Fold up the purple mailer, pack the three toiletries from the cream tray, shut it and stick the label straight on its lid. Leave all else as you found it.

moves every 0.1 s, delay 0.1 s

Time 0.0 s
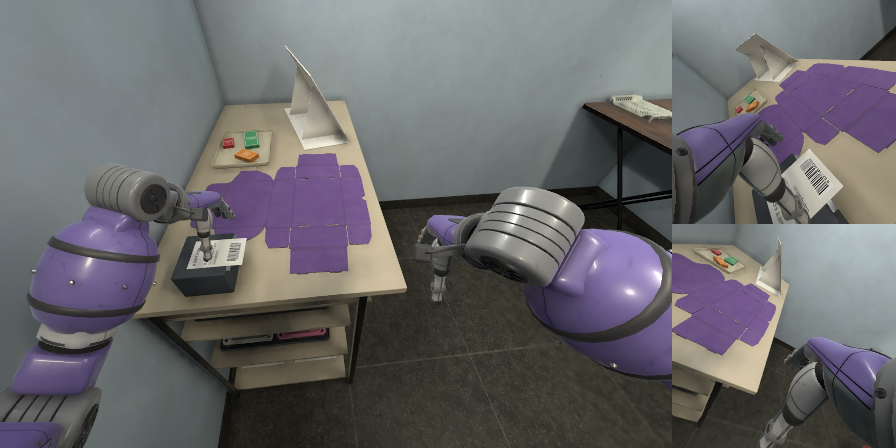C546 R543591312500600500508500600096t515488623i521606624m504606625r487607622e603572256 L439602340500600500492500400096t515512623i521394624m504394625r487393622e418591255

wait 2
B501498501
B501497503
B502495504
B502493506
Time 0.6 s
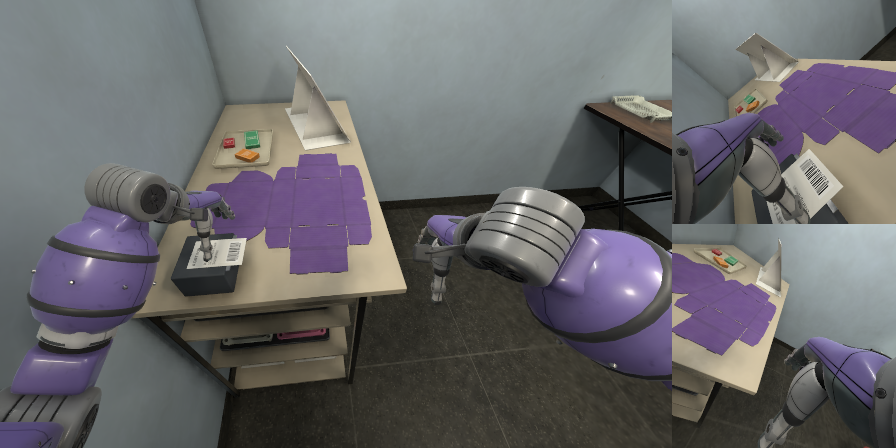C546 R543591312500600500508500600096t515488623i521606624m504606625r487607622e603572256 L439602340500600500492500400096t515512623i521394624m504394625r487393622e418591255

B503491507
B503490508
B504489509
B505487511
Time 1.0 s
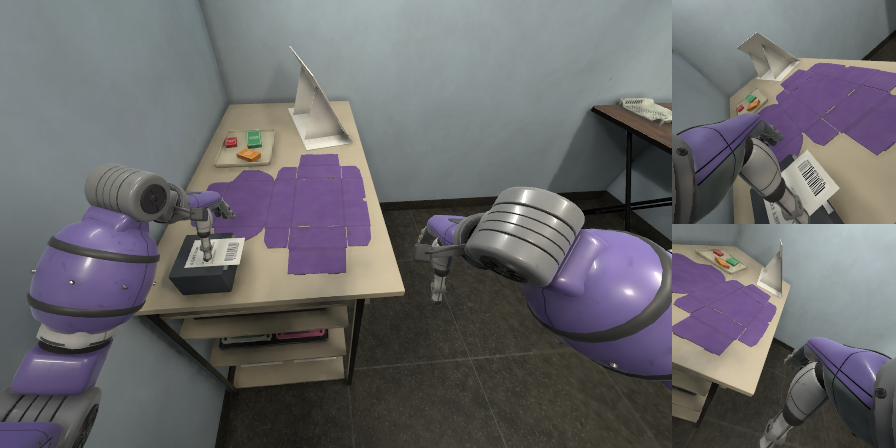C546 R543591312500600500508500600096t515488623i521606624m504606625r487607622e602572255 L439602340500600500492500400096t515512623i521394624m504394625r487393622e417591255

B505485512
B505484513
B506483514
B507481516
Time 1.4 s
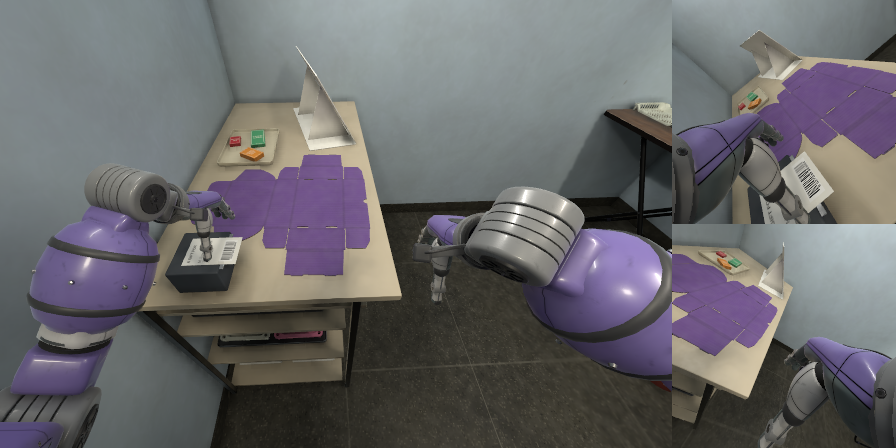C546 R543591312500600500508500600096t515488623i521606624m504606625r487607622e602572255 L439602340500600500492500400096t515512623i521394624m504394625r487393622e417591255

B508479518
B508478518
B508476519
B508476520
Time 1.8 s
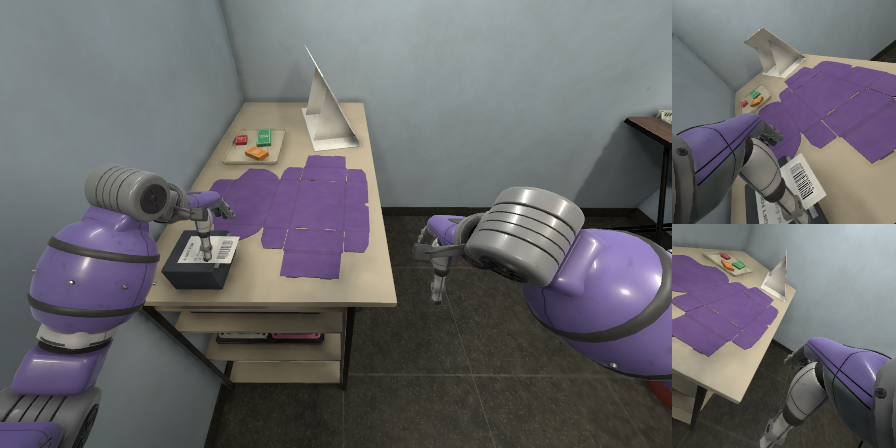C546 R543591312500600500508500600096t515488623i521606624m504606625r487607622e602572255 L439602340500600500492500400096t515512623i521394624m504394625r487393622e417591255

B509475522
B510473523
B511471524
B511470524
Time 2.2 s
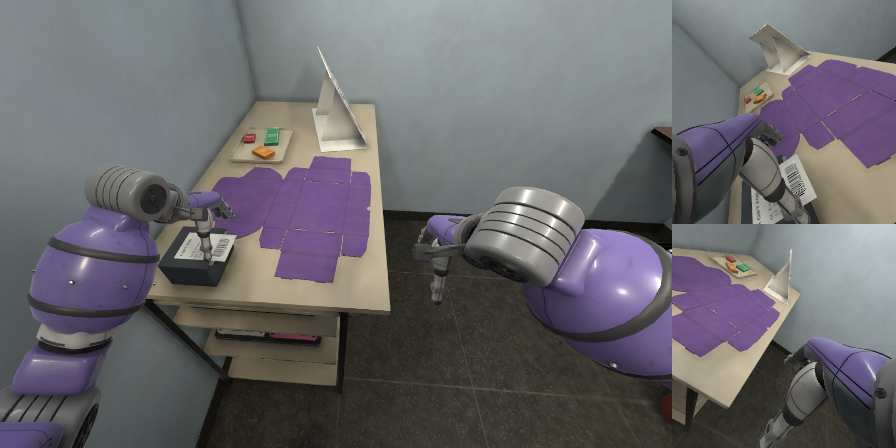C546 R543591312500600500508500600096t515488623i521606624m504606625r487607622e602572254 L439602340500600500492500400096t515512623i521394624m504394625r487393622e417591255

B511469526
B511469526
B512467527
B512466528
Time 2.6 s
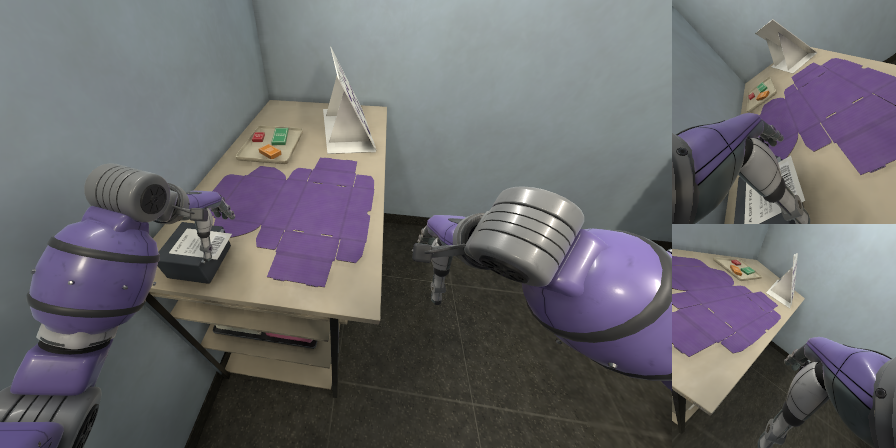C546 R543591312500600500508500600096t515488623i521606624m504606625r487607622e603572256 L439602340500600500492500400096t515512623i521394624m504394625r487393622e418592255

B512466528
B513465529
B514463530
B514463531
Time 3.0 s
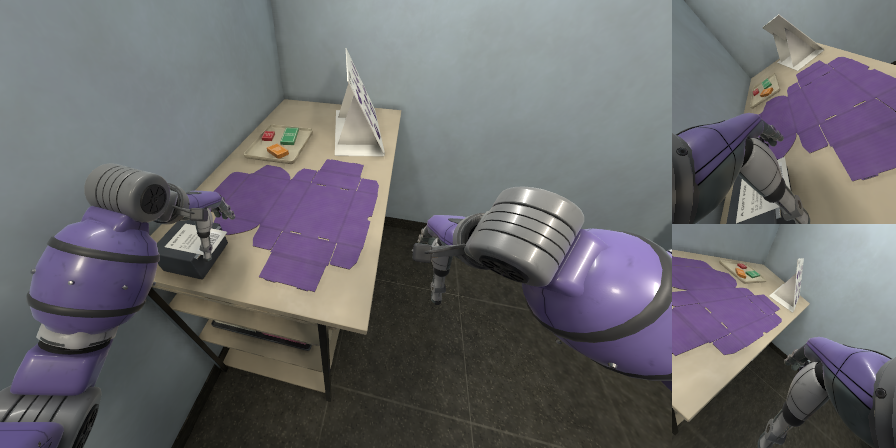C546 R543591312500600500508500600096t515488623i521606624m504606625r487607622e602572254 L439602340500600500492500400096t515512623i521394624m504394625r487393622e417592255

B514462532
B514462532
B514462532
B514461532
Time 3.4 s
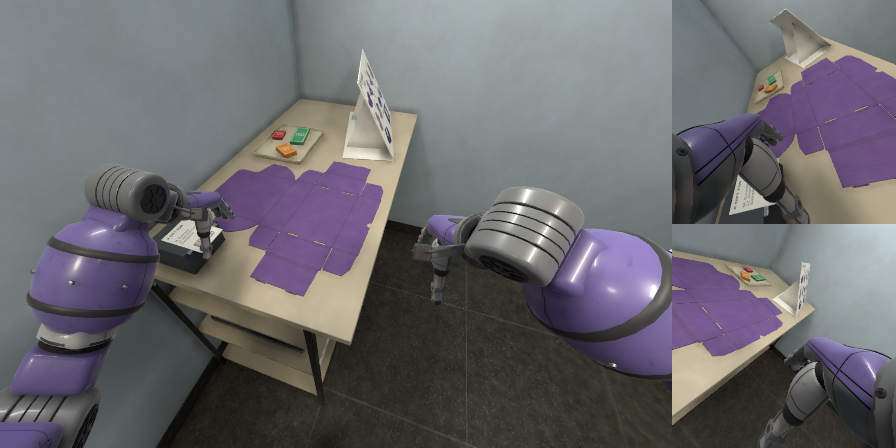C546 R543591312500600500508500600096t515488623i521606624m504606625r487607622e603572256 L439602340500600500492500400096t515512623i521394624m504394625r487393622e418592255

B514460533
B515459534
B515460533
B515460534
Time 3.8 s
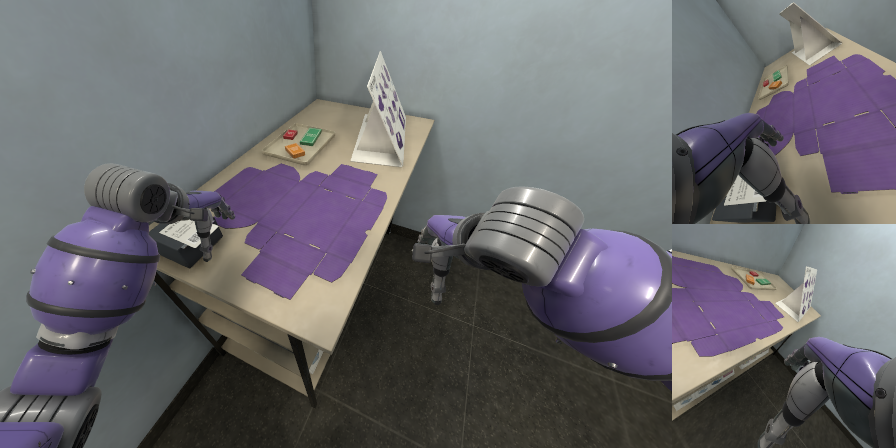C546 R543591312500600500508500600096t515488623i521606624m504606625r487607622e601572254 L439602340500600500492500400096t515512623i521394624m504394625r487393622e416592255

B515460534
B515460533
B515459534
B515459534
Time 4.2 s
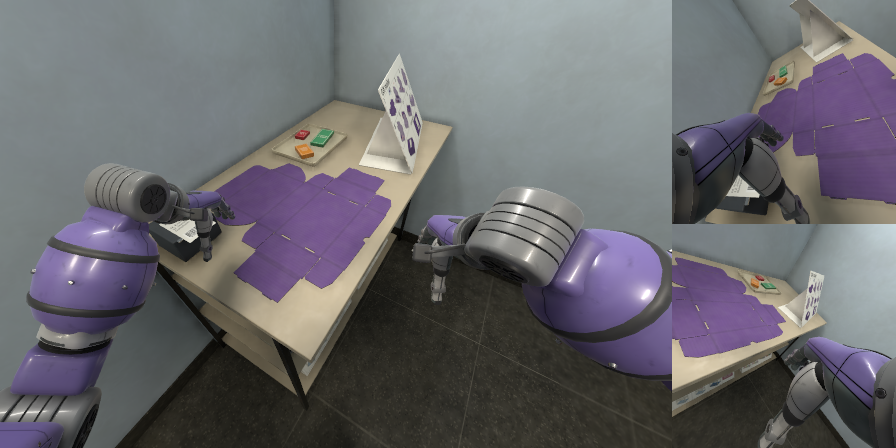C546 R543591312500600500508500600096t515488623i521606624m504606625r487607622e601572254 L439602340500600500492500400096t515512623i521394624m504394625r487393622e416592255

B515459534
B515459534
B515460533
B515460533
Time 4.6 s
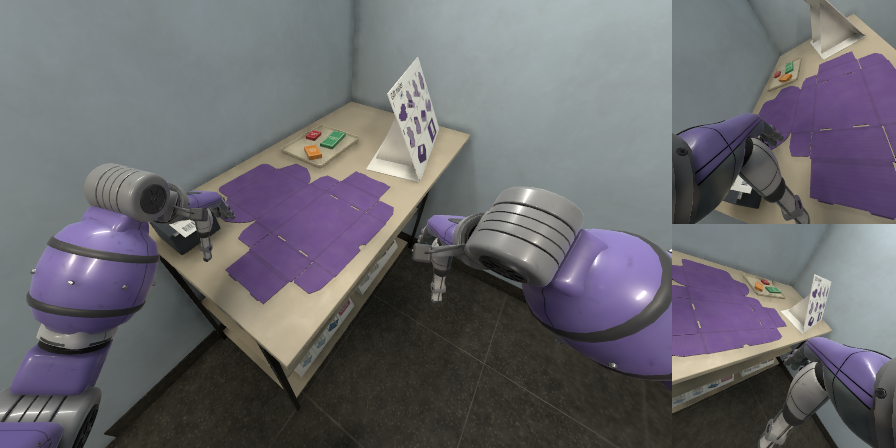C546 R543591312500600500508500600096t515488623i521606624m504606625r487607622e601572254 L439602340500600500492500400096t515512623i521394624m504394625r487393622e416592255

B515461533
B514461533
B514462531
B514461532
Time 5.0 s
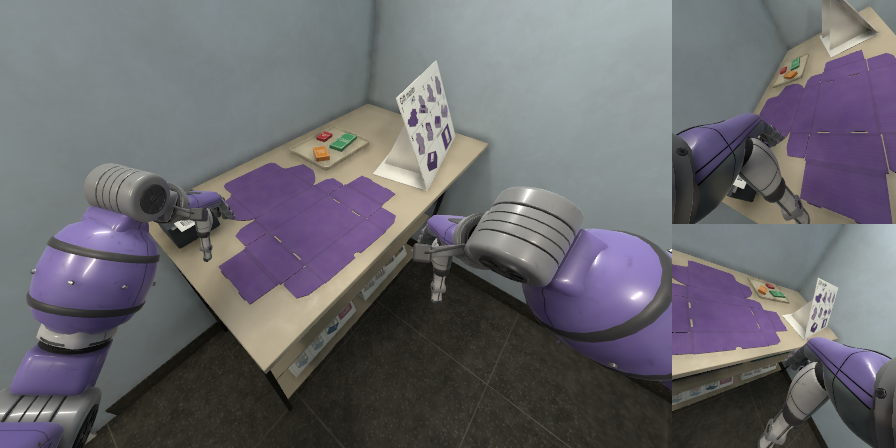C546 R543591312500600500508500600096t515488623i521606624m504606625r487607622e603572256 L439602340500600500492500400096t515512623i521394624m504394625r487393622e418592255

B514462531
B513464530
B513465529
B513465529
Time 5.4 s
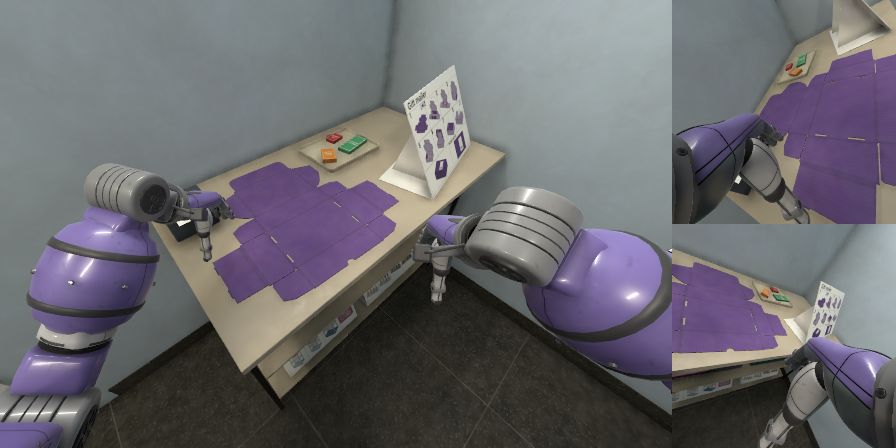C546 R543591312500600500508500600096t515488623i521606624m504606625r487607622e601572254 L439602340500600500492500400096t515512623i521394624m504394625r487393622e416592255

B512466529
B512466528
B512468527
B511469526
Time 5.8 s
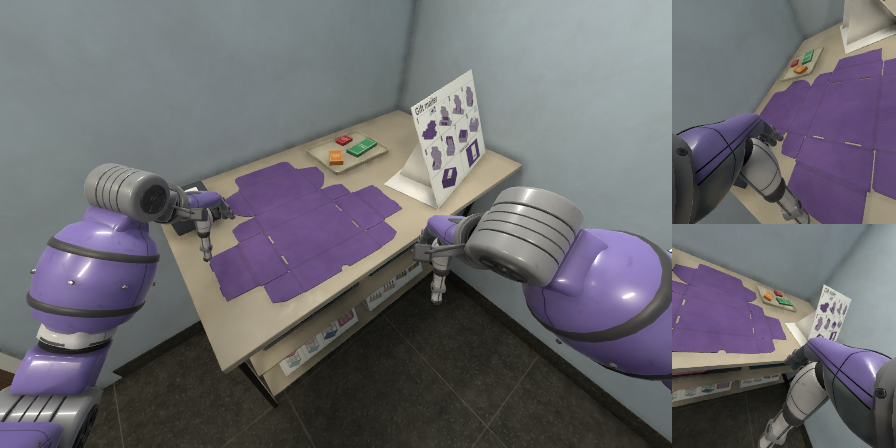C546 R543591312500600500508500600096t515488623i521606624m504606625r487607622e603572256 L439602340500600500492500400096t515512623i521394624m504394625r487393622e418592255

B511469526
B511470524
B510472523
B509474522
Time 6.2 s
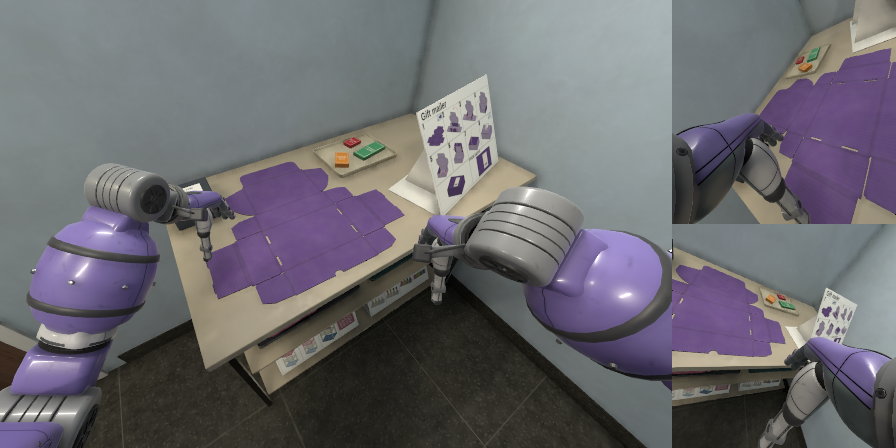C546 R543591312500600500508500600096t515488623i521606624m504606625r487607622e601572255 L439602340500600500492500400096t515512623i521394624m504394625r487393622e416592255

B509475521
B509476520
B508476519
B508478518
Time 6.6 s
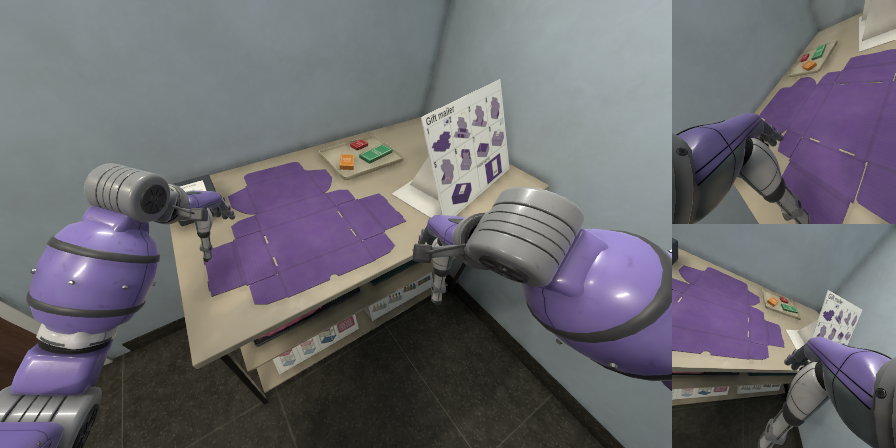C546 R543591312500600500508500600096t515488623i521606624m504606625r487607622e602572255 L439602340500600500492500400096t515512623i521394624m504394625r487393622e417591255

B507480517
B507482516
B506483514
B505484512
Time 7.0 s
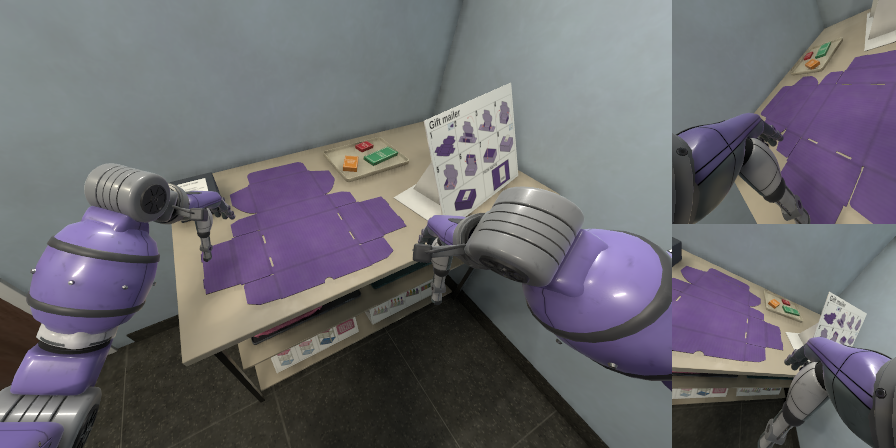C546 R543591312500600500508500600096t515488623i521606624m504606625r487607622e602572255 L439602340500600500492500400096t515512623i521394624m504394625r487393622e417591255

B505486511
B504488510
B504489509
B503490508
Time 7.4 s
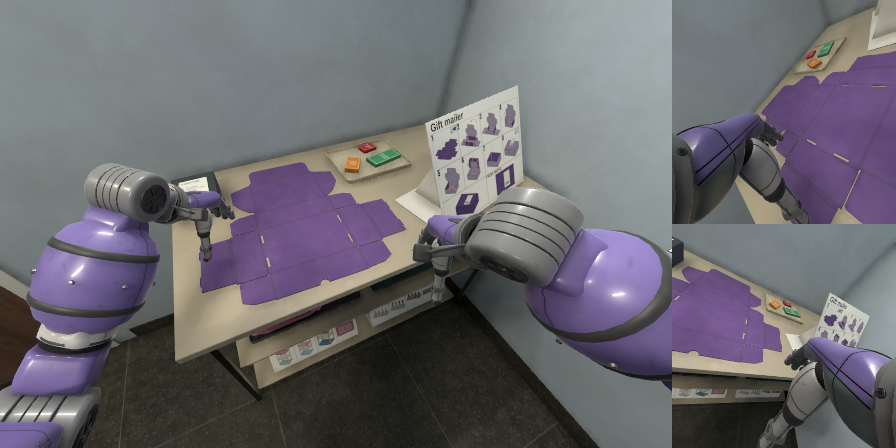C546 R543591312500600500508500600096t515488623i521606624m504606625r487607622e602572255 L439602340500600500492500400096t515512623i521394624m504394625r487393622e417591255

B503492507
B502494505
B501496504
B501497502
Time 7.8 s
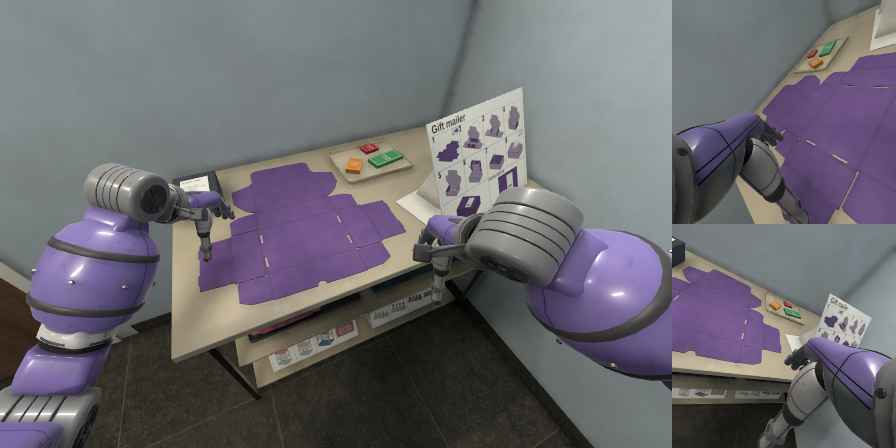C546 R543591312500600500508500600096t515488623i521606624m504606625r487607622e603572256 L439602340500600500492500400096t515512623i521394624m504394625r487393622e418591254

hold
hold
hold
hold
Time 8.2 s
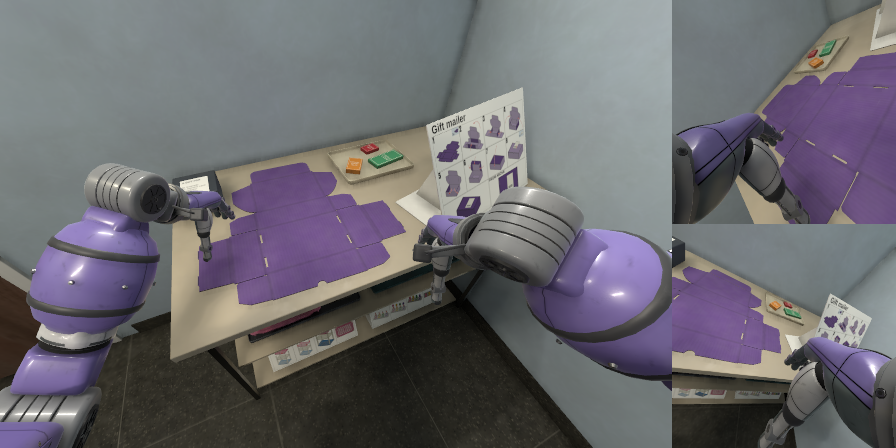C546 R543591312500600500508500600096t515488623i521606624m504606625r487607622e603572256 L439602340500600500492500400096t515512623i521394624m504394625r487393622e418591254

hold
hold
B504500503
B515501513
B528502525
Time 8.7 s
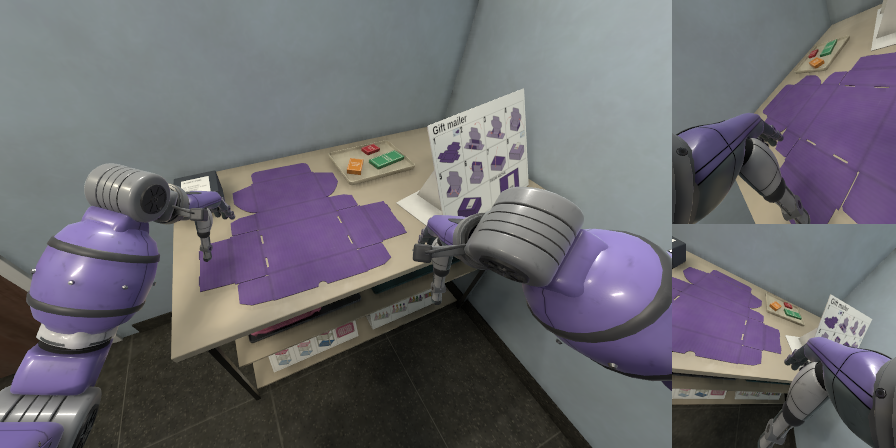C546 R543591313500600500508500600096t515488623i521606624m504606625r487607622e603572256 L439602340500600500492500400096t515512623i521394624m504394625r487393622e418592255

B535503532
B530503527
B516501514
hold
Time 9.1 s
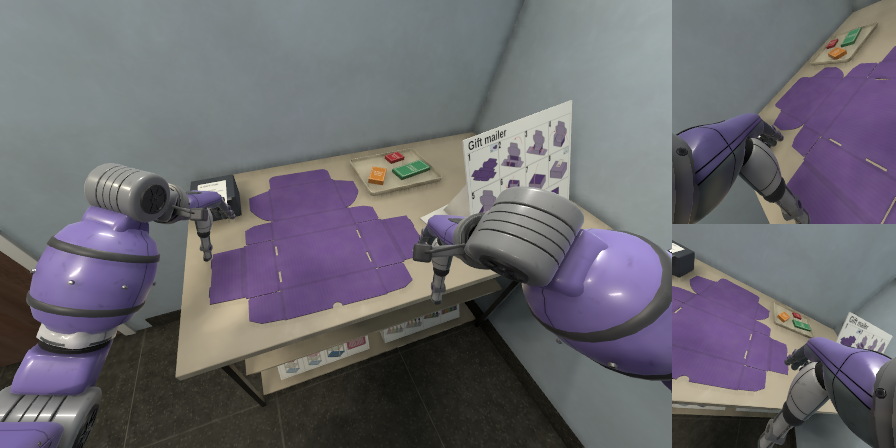C546 R543591312500600500508500600096t515488623i521606624m504606625r487607622e603572252 L439603339500600499492499400096t515512623i521394624m504394625r487393622e418591252

hold
hold
hold
hold
